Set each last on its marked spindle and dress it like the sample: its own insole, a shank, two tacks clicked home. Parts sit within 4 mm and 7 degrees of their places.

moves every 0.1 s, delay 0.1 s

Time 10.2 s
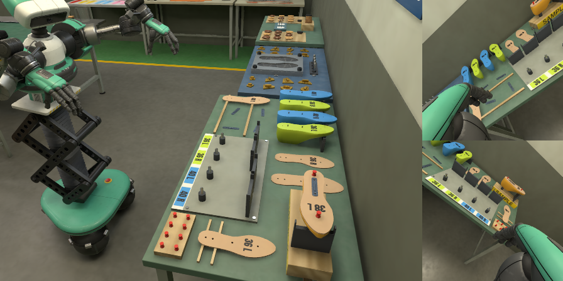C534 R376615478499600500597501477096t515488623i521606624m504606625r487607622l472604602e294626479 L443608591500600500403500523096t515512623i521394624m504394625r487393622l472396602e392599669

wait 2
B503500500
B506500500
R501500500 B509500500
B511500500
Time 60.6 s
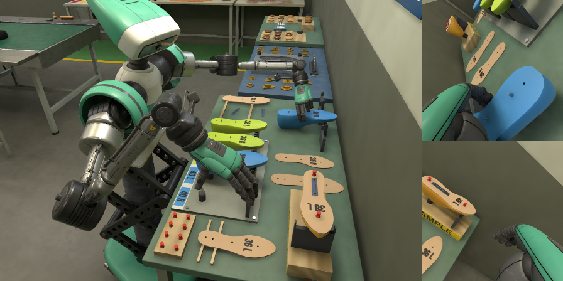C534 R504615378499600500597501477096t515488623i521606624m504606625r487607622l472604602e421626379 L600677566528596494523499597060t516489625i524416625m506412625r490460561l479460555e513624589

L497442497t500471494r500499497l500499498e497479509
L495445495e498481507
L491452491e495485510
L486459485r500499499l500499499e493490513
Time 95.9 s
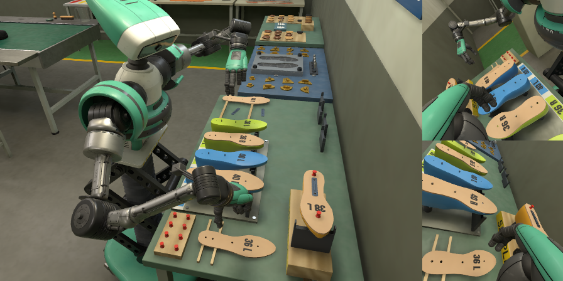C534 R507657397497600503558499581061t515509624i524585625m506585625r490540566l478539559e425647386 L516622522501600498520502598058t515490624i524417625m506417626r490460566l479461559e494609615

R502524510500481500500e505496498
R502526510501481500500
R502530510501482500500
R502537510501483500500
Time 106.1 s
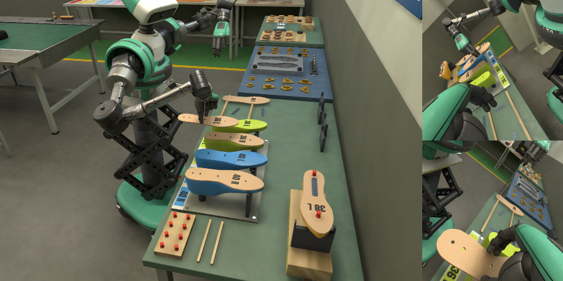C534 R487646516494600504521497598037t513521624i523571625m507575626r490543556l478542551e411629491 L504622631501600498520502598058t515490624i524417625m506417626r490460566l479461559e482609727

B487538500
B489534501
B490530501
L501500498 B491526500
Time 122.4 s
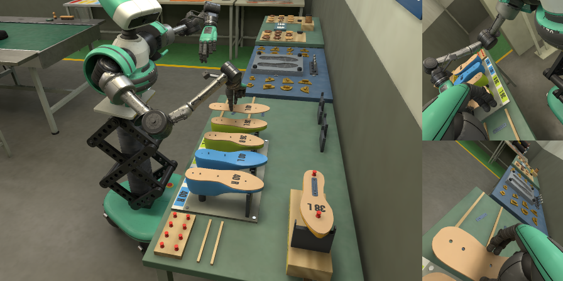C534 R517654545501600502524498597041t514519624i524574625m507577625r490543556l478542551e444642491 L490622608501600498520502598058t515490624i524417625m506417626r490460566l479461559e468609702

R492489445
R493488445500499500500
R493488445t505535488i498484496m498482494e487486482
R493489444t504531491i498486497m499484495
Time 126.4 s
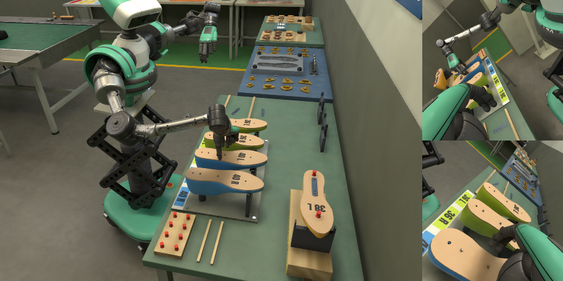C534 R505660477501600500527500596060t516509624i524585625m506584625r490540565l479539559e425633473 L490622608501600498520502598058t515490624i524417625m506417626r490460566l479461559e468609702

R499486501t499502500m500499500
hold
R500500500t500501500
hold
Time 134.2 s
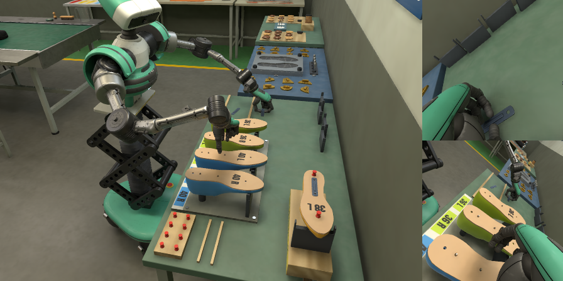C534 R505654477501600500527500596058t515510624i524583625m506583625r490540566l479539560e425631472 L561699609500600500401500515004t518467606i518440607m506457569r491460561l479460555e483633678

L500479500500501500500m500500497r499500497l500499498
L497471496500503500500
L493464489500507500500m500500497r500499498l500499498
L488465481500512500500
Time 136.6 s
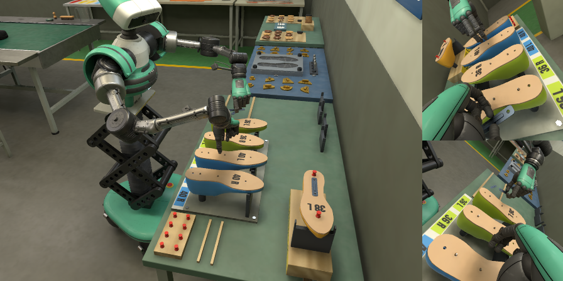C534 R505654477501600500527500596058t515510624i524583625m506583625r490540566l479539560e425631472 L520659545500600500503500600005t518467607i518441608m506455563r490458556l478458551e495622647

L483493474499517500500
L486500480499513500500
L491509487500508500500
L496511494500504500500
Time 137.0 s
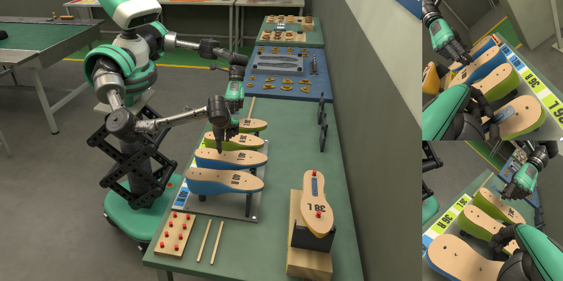C534 R505655477501600500527500596058t515510624i524583625m506583625r490540566l479539560e425630472 L514659536500600500522500597005t518467607i518441608m506455563r490458556l478458551e494623637

L499506499
hold
hold
hold
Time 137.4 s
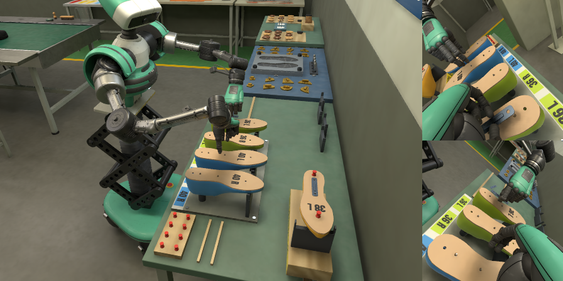C534 R505654477501600500527500596058t515510624i524583625m506583625r490540566l479539560e425630472 L514661535500600499523501597005t518467607i518441608m506455563r490458556l478458551e494624636

L500504500501501499500
L499508500502503499500
L499510500
L500509500t500490494i502509496r500499500
L500509500
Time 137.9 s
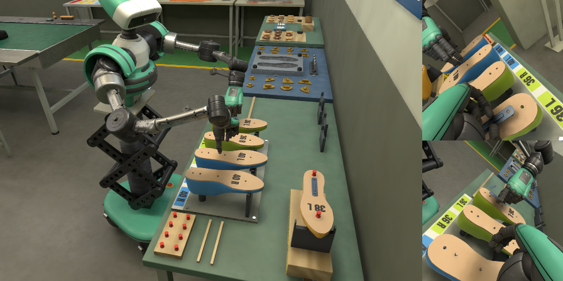C534 R505655477501600500527500596058t515510624i524583625m506583625r490540566l479539560e425630472 L514664535501600501526499597005t518467607i518441608m506455563r490458556l478458551e494625635

L500508500
L500505500
hold
hold
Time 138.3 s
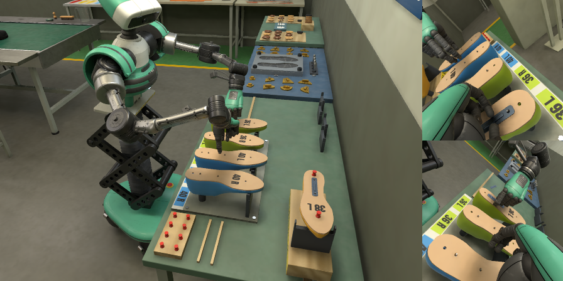C534 R505654477501600500527500596058t515510624i524583625m506583625r490540566l479539560e425630472 L514667535501600501526499597004t518467606i519440608m506455563r490457556l478458551e493626635

Lt500495498i501505498
L500500500t500499500i500501500
Lt500501500i500499500
L500498500
L500490501t500501500i500498500
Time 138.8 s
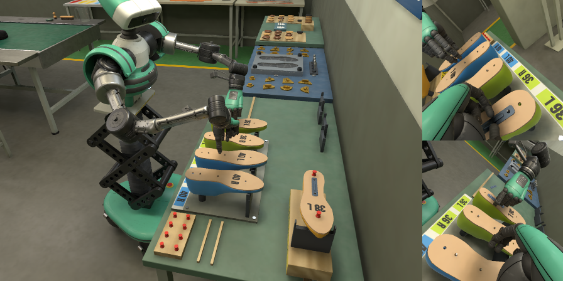C534 R505655477501600500527500596058t515510624i524583625m506583625r490540566l479539560e425630472 L514667535501600501526499597005t518467606i519440608m506455563r490457556l478458551e493626635

L500481502t500503500i499496500m500501502r500501501l500501501
L501476507500497500500t500504500i499494500m500501506r500500503e504487508
L503478515500493500500r500501504l501502505
L505489526500489500500t499502500i499498500m500500506r500503504l501501504
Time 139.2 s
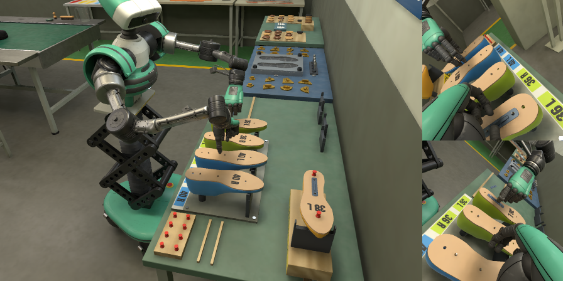C534 R505655477501600500527500596058t515510624i524583625m506583625r490540566l479539560e425631472 L514659537501600501523499597010t518471606i518435608m506456566r490457558l478459552e495622639

L507501536500485500500m500500506r500502506l501501506
L509509542500483500500r500500504
L509512544500482500500m500500503r500500504l500501504
L509512544500482500500l500500502e491501546
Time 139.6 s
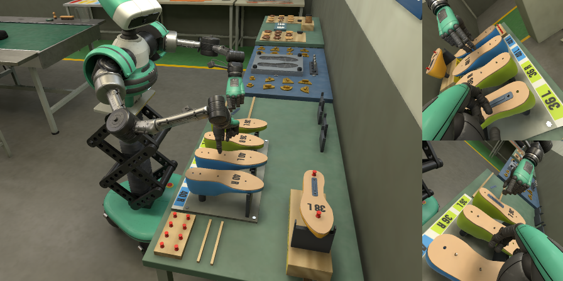C534 R505654477501600500527500596058t515510624i524583625m506583625r490540566l479539560e425631472 L517659550501600501505499600012t517472606i517434608m506456573r490460564l479461558e494623652

L509513544500481500500e488499545
L509512544500481500500r500500501
L509512544500482501500
L509512544500482501500
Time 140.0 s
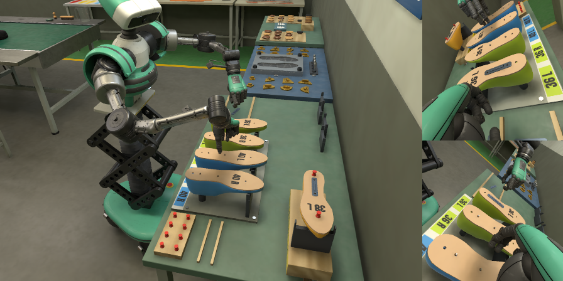C534 R505654477501600500527500596058t515510624i524583625m506583625r490540566l479539560e425630472 L521665568501600501477500597012t517472606i517434608m506456574r490460566l478461560e489624671

L510512544500481500500
L509513544500481500500
L509512544500482500500
L509512544500482500500
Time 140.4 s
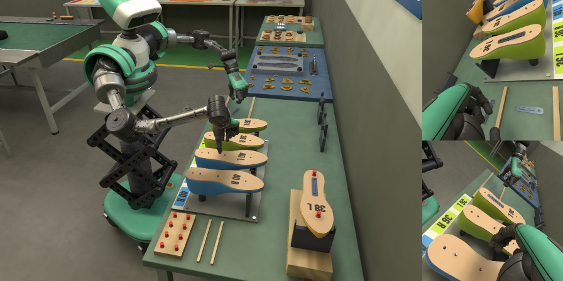C534 R505655477501600500527500596058t515510624i524583625m506583625r490540566l479539560e425630472 L525671589500600500449500586012t517472606i517434608m506456574r490460566l478461560e478624690

L509512544500481500500
L509512544500481500500
L509512544500482500500
L508513540500483500500
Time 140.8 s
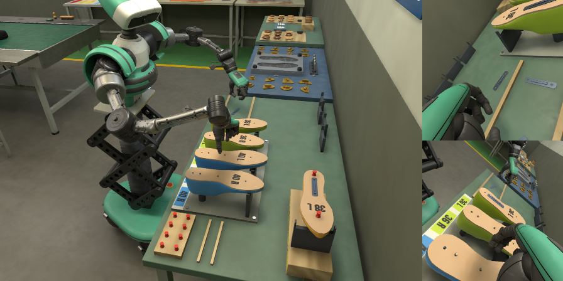C534 R505654477501600500527500596058t515510624i524583625m506583625r490540566l479539560e425630472 L528675606500600499430501571012t517472606i517434608m506456574r490460566l478461560e470623698

L507515535501485500500
L505517523501490500500e491496508
L503518512500495500500
L501511504
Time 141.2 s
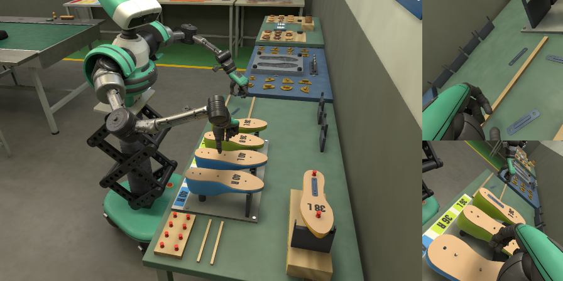C534 R505654477501600500527500596058t515510624i524583625m506583625r490540566l479539560e425631472 L531682621500600500416500555012t517472606i517434608m506456574r490460566l478461560e463621704

hold
hold
L498505496
L495512492
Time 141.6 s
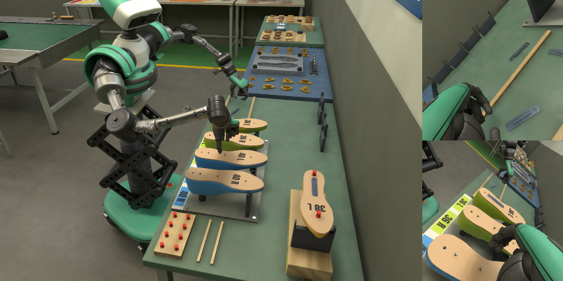C534 R505654477501600500527500596058t515510624i524583625m506583625r490540566l479539560e425631472 L531684621500600499416501554012t517472606i517434608m506456574r490460566l478461560e463621704

L493520488
L491524486
L491523487500499500500
L494519491
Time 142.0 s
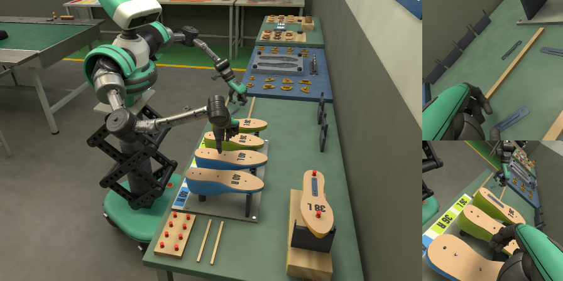C534 R505654477501600500527500596058t515510624i524583625m506583625r490540566l479539560e425631472 L528692617500600499416500554012t517472606i517434608m506456574r490460566l478461560e465625702

L497515495
L498511498
L499506500
hold
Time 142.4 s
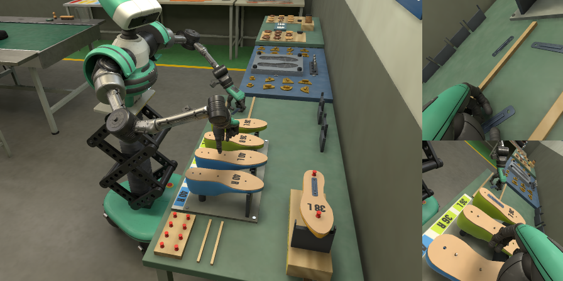C534 R505654477501600500527500596058t515510624i524583625m506583625r490540566l479539560e425631472 L527698614500600499416500554012t517472606i517434608m506456574r490460566l478461560e466628700

hold
Lt500497500i500502500
Lt500495500i500504500
L499502501
Li500504501
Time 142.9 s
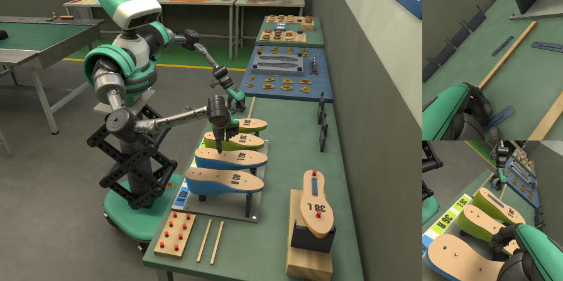C534 R505654477501600500527500596058t515510624i524583625m506583625r490540566l479539560e425631472 L527699614500600499416501553009t517470606i518436607m506456574r490460566l478461560e466628700

Li500504501
Lt500498500i500504501
Lt500498500i500504500
Lt500500499i500501499
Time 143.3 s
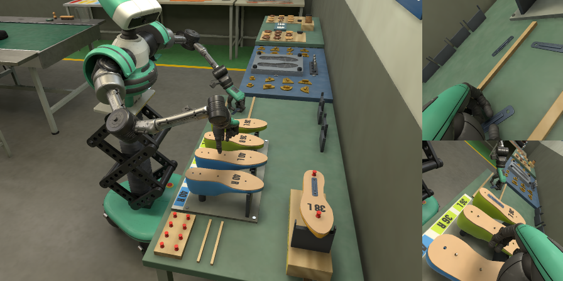C534 R505654477501600500527500596058t515510624i524583625m506583625r490540566l479539560e425631472 L527699614501600499416501554004t517467606i518440608m506456574r490460566l478461560e466628700

Lt501496497i501505497m500500498r500500498l501500498
Lt501493496i501508496m500500497r500500497
Lt501492496m500500497l501500497
Lt501491496i501509497m500500497r500500497
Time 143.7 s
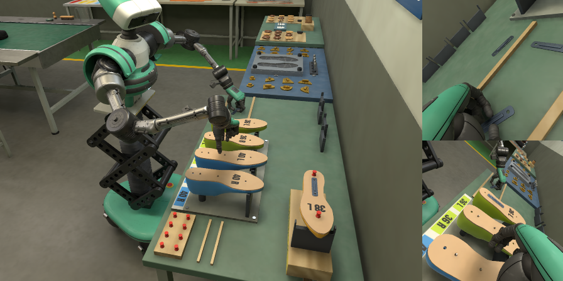C534 R505654477501600500527500596058t515510624i524583625m506583625r490540566l479539560e425631472 L527699614500600499416501554004t517467606i518440607m506456572r490460564l479461558e466628700

Li502509496m500500497r500500497l501500497
L499498501m500500497r500500497
L499493501m500500497r500500497l500500498
L500484500m500500497r500500497l500500498
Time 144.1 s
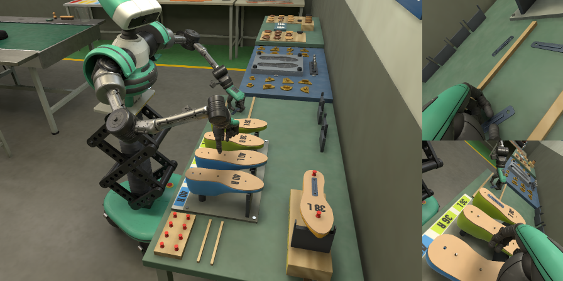C534 R505654477501600500527500596058t515510624i524583625m506583625r490540566l479539560e425631472 L527699614500600499415501553004t517467606i519440607m506456568r490460561l479461555e466628700

L501475500
L500463500m500500497r500499498l500499498
L500453500
L500446500
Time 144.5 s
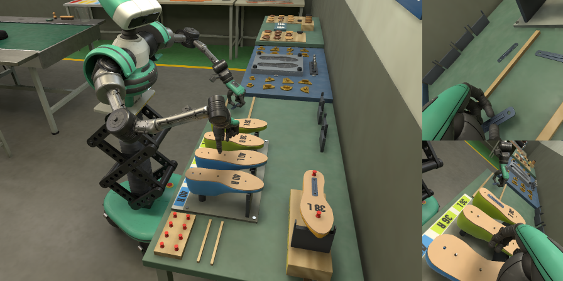C534 R505654477501600500527500596058t515510624i524583625m506583625r490540566l479539560e425631472 L527686614500600499416501554004t517467607i519441607m507456564r491460558l479460553e465623702

L500445500m500499499r499499499l500499499e500482504
L500446500
L500450500
L500460500r500499499l500499499
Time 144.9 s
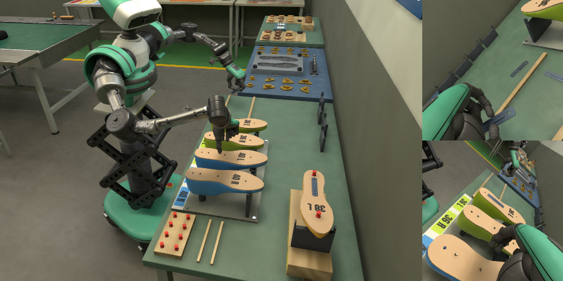C534 R505655477501600500527500596058t515510624i524583625m506583625r490540566l479539560e425631472 L527666614501600499415501553004t517467607i519441607m506455563r490459557l478459552e465618703

L500472500
L500486500
hold
hold
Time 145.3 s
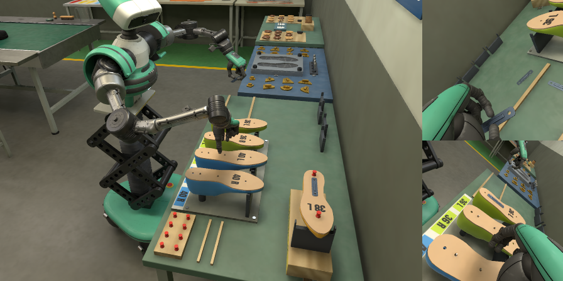C534 R505654477501600500527500596058t515510624i524583625m506583625r490540566l479539560e425631472 L527654614500600499416500554004t517467607i519441607m506455563r490458556l478458551e466616703

hold
B500496500
B500489500
B500481500
L499498496501500500500 B500473500
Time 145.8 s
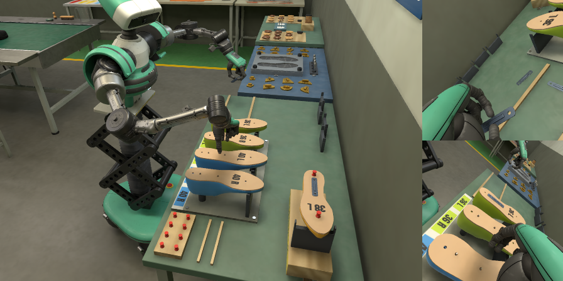C534 R504654475501600500527500596058t515510624i524583625m506583625r490540566l479539560e425631468 L526654612500600499416501554004t517467607i519441607m506455563r490458556l478458551e465616699

B501466500
B501459500
L500500499 B501453500
B500448500
